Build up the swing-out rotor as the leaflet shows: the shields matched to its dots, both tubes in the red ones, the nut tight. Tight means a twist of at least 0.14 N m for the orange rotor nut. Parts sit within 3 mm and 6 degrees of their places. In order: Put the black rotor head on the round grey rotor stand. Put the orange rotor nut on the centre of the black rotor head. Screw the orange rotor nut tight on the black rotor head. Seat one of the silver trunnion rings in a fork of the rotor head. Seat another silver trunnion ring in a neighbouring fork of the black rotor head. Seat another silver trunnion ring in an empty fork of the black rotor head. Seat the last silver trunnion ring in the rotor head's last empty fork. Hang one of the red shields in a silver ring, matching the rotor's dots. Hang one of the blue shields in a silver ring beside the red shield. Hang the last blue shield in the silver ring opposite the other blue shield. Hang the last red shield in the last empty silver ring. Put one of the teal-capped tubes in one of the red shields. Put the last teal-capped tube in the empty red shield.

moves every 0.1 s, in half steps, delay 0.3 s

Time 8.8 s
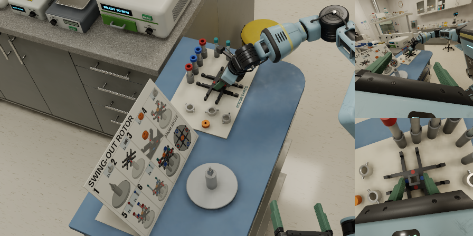C553 R502841538454586523544500590048e601783546 L543766376490506599592537507110e586822290

hold
hold
hold
R501484498
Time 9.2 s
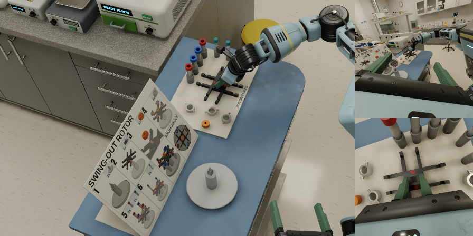C553 R502841538454586523544500590028e601783546 L543766376490506599592537507110e586822290

R501466492500496500500
R497444469499486502500
R497436445500476500500
R495444428502470501500e493484497
R494460421502466501500e489484496
R495468417500464500500
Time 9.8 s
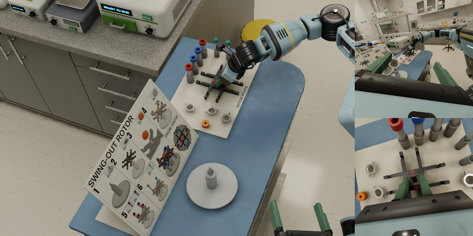C553 R501833533452586519538500593028e601782546 L543765376490506599592537506110e586822290

R496470415500464500500
R495468417499464502500
R497470418499464502500
R498468416500462500500
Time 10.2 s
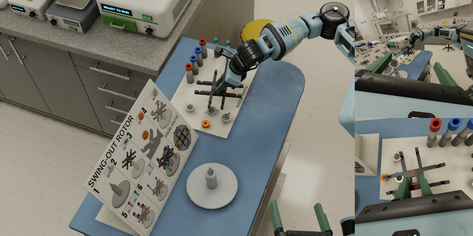C553 R500825516449586507513499599028e598779545 L543766376490506599593537506110e586822290

R498468416500462500500e470486484
R496468415500464500500e467482481
R497468418500464500500
R497468418499464502500
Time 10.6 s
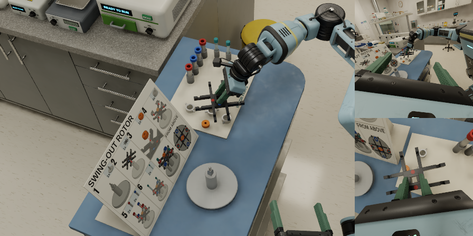C553 R500818497449586492485500599028e592777542 L543766376490506599592537506110e586822290

R499472418499464502500
R500470416500464500500
R499468418500464500500
R499468418499464502500e461484468
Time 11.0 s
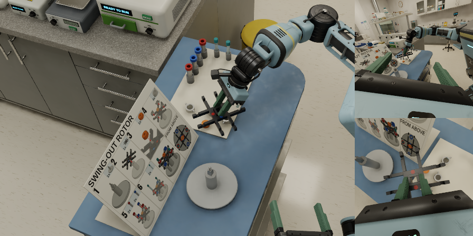C553 R499812479453585479458500591028e584775537 L543766376490506599593537506110e586822290

R499468418499464502500e459482463
R500468421500466500500e459486461
R501470425500468500500e462486460
R501488436500472500500e467494464
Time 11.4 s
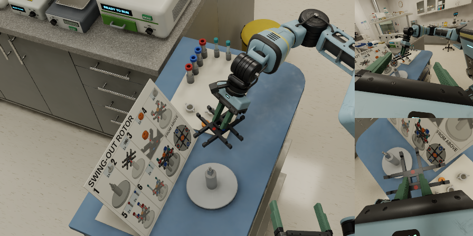C553 R499806461461586466435500576028e575772530 L543766376490506599593537507110e586822290

R500500451499478502500e476502474
R500512472499488502500e488504487
R502514490
R503510499500498500500
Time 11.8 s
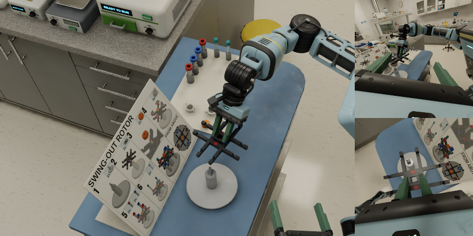C553 R499801445470586458419500559028e568771522 L543766376490506599592538507110e586822290

hold
hold
hold
hold
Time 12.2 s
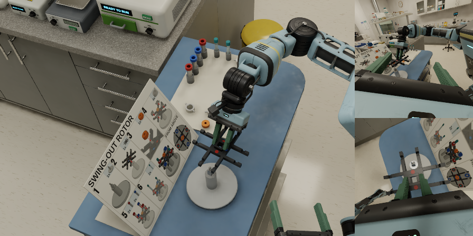C553 R499804443471586457417499555028e568771522 L543766376490506599592537506110e586822290

R491498490
R483502476
R473506460498502499500
R467508453
R469508458
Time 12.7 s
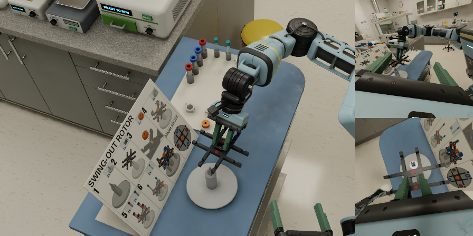C553 R498804442471586457417499555028e566771519 L543765376490506599592538506110e586822290

R478508468
R488512481497500501500
R495518492
R498522499
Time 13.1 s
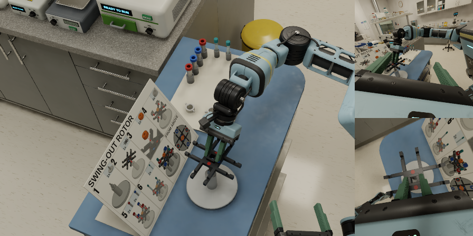C553 R492806433471585457417500556028e561772512 L543766376490506599593537507110e586822290

R500524500
R500526500
R500526500
R502526501
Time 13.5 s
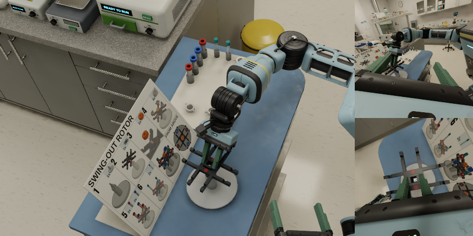C553 R490811431471585456417501556028e559775510 L543766376490506599592537506110e586822290

R500524500500500500500
R500520500
R500514500
hold
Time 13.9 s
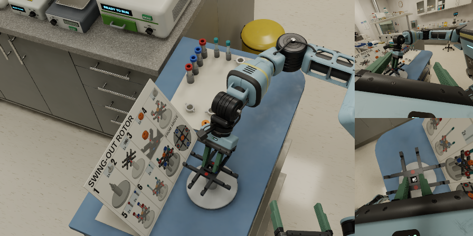C553 R490817430471585456417501556028e559777510 L543766376490506599592537507110e586822290

hold
hold
hold
hold
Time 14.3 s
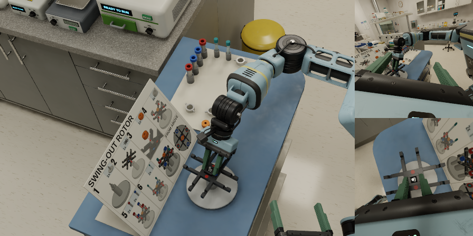C553 R490820430471585456417501556028e559778511 L543766376490506599592537507110e586822290

R500498500
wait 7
R500500500500500500520
hold
hold
hold
R500498500
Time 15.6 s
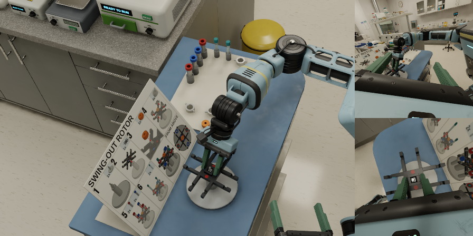C553 R490819430471585456417501556041e559778510 L543765376490506599592538506110e586822290

R501484503
R501468509503500499500
R499456536508500495497
R498458566514500490500
R496488590518500487500
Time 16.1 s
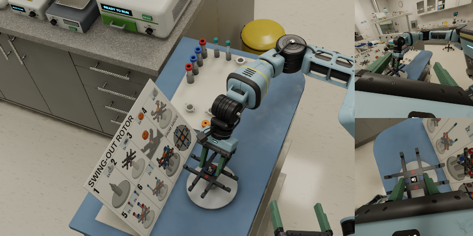C553 R490817431471585456417501556048e559776511 L543766376490506599592537507110e586822290

R496526606523500485500
R495544609524500483500
R495544607524500483500
R495544607525500484500
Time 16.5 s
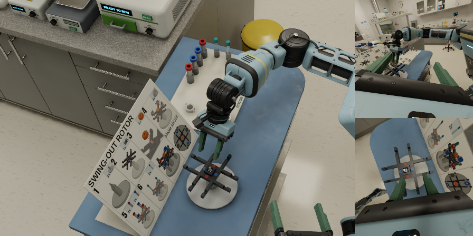C553 R489812446478591466417500556045e561773514 L543766376490506599592538507110e586822290

R496544606525500486500e504502506
R496544606523500485500e500500500
R496542601522500487500
R497542580517500489500
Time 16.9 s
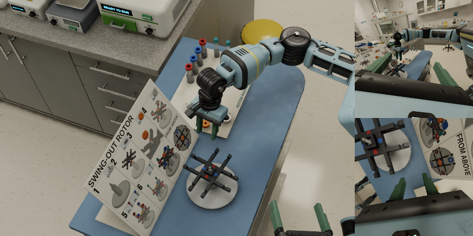C553 R488821467488598481417501556045e562774515 L543766376490506599592537507110e586822290

R498544555514500492500
R498534527508500497500
R498524510
R499512502
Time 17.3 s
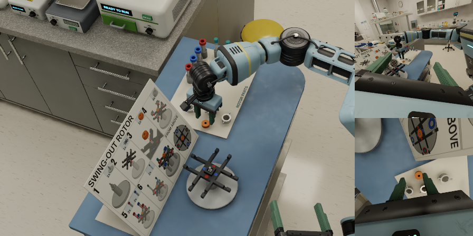C553 R488832490499600497417500556045e562777515 L543766376490506599593537507110e586822290

hold
hold
hold
hold
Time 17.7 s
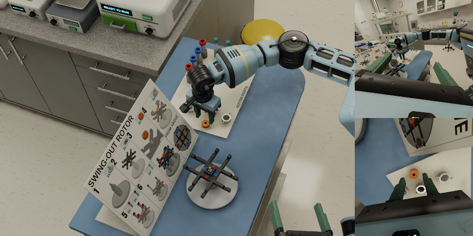C553 R487836492500600500417500556045e562778515 L543766376490506599592537507110e586822290

R500512500
R500524500501498498500
R500536500
R500538500
R502532501
R500518500
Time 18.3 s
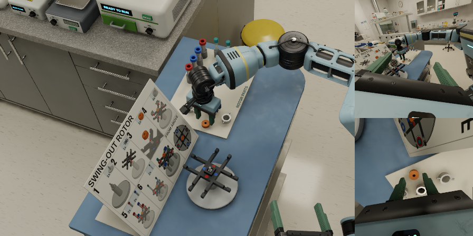C553 R488839492500600500417500555045e561780514 L543766376490506599592537507110e586822290

R500508500
R500504500
hold
R499500502500500500477
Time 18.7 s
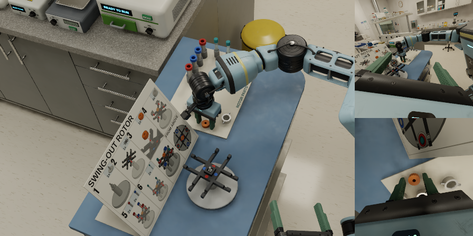C553 R488845492500600500417500555045e561782514 L543766376490506599592537506110e586822290

hold
hold
hold
hold
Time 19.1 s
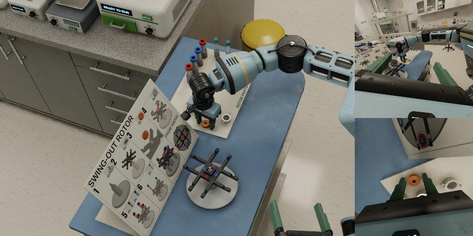C553 R488845492500600500417500555030e561782514 L543766376490506599592537507110e586822290

hold
R501486498500500500490
R501466496500498500500
R501440485500492500500
R502424473500484500500
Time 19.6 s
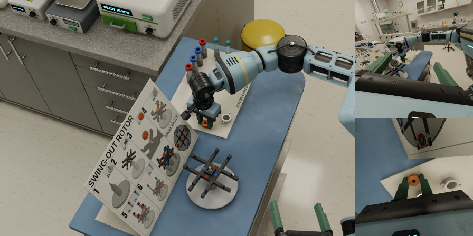C553 R488844492500600500417500555029e561782514 L543766376490506599592537507110e586822290

R502426456500474500500
R502442445500468500500
R502458439500464500500
R504472439501464498500
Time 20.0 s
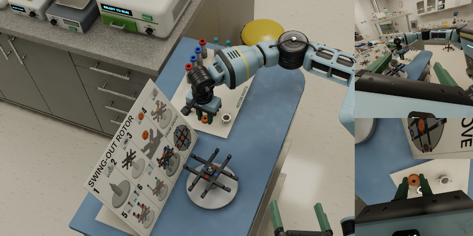C553 R488832488500600500412500548029e561777514 L543765376490506599592538506110e586822290

R502476439500466500500
R502478439500466500500
R504480439500464500500
R503480441500464500500e488484470
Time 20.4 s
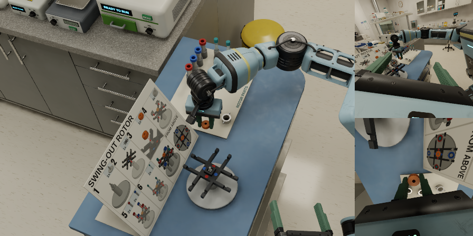C553 R488822473500600500402500520029e558772507 L543766376490506599592537506110e586822290

R503478441500466500500e489482468
R502478439500466500500
R502478439500464500500
R502480439500464500500
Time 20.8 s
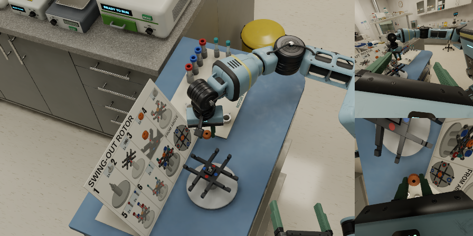C553 R489818462500600500400500496029e556770502 L543766376490506599593537506110e586822290

R504480439500464500500
R503480441500466500500
R502480443500466500500
R502480445500468500500
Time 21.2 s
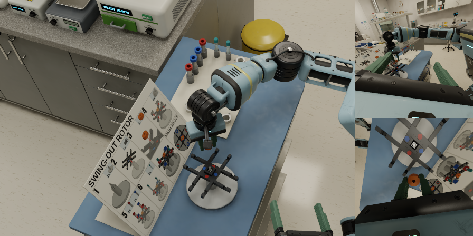C553 R490814448500600501405500469029e553768493 L543766376490506599592538506110e586822290

R501482451500472500500
R502486462500478500500
R501492475500486500500
R501496485500492500500
